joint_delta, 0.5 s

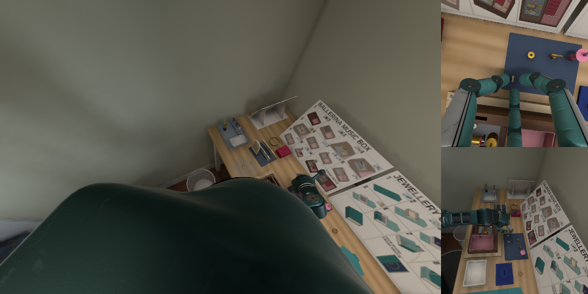R joints 47 3 103 46 -75 93, 433 -248 866, 35 -24 -90, -82 -54 -17, 20, tips 0 -18 152, 16 9 152, -16 9 152. Torso joints 730. Base. Camera 88 29 1607, 43 22 -88, 45 -89 0

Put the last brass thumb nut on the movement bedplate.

R500780095437415563501t500500500i500500500m499500500 B500500500
